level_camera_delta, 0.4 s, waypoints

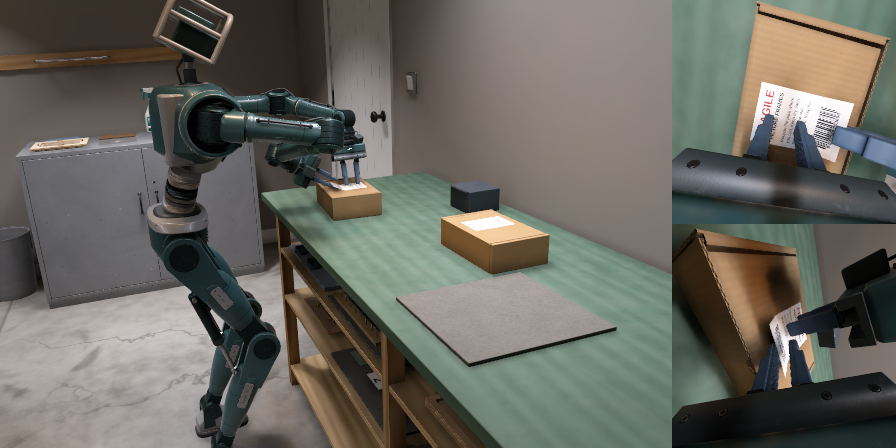R -37 464 1905, 83 52 20, 51 -85 12, 14. L 29 471 1931, 8 97 -24, -97 2 -24, 28. Base. Camera 560, -2 30 95, 100 5 0

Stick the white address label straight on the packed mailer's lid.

R482488495500500500500 L500507501500500500501 B500500500
